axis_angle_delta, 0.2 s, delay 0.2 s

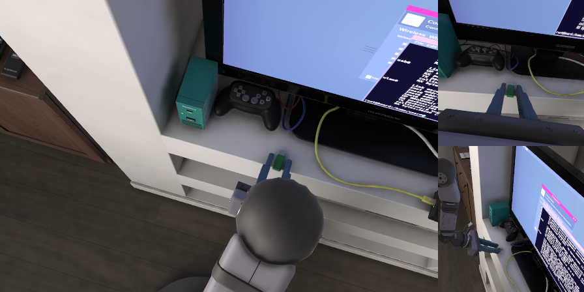R 508 -64 17, 82 -6 -57, -8 -100 0, 29. Camera 246 -11 963, 27 8 -96, 29 -96 0

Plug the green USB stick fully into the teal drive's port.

position: 0.0 0.3 0.6; rotation: -0.82 0.56 0.15 0.1; gripper: 0.0
